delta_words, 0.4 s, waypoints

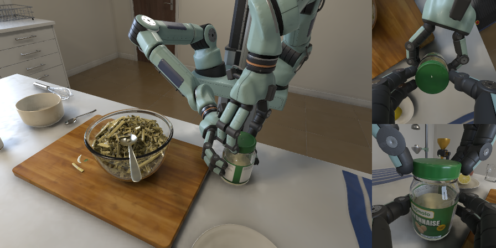R 157 407 429, 31 21 -93, -95 1 -32, 73, tips 0 -49 176, 15 46 175, -15 47 177. L 158 325 435, -1 100 -1, 79 1 62, 61, tips 0 40 176, 15 -42 177, -15 -45 177. Camera 459, 3 56 83, 100 -5 0

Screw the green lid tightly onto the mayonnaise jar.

R left 1 up 1 tipaway 0 close 15t500533492i500475495m500472494 L right 3 down 3 near 2 cw 38 close 15t500469491i500526494m500528494
